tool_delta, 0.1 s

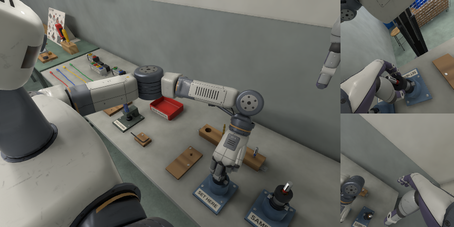R 273 189 308, 0 100 0, 71 0 71, 96, tips 15 -12 123, 21 106 124, 4 106 125, -13 107 122, -28 104 102. L 115 543 339, 0 100 0, 61 0 79, 36, tips 15 -20 124, 24 -71 125, 6 -72 125, -10 -43 56, -22 -41 51. Camera 674, -6 66 75, 100 8 0

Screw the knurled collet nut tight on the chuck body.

R500500500 L501501500500500550501t500501500i500498500m500498500r500500500l500500500
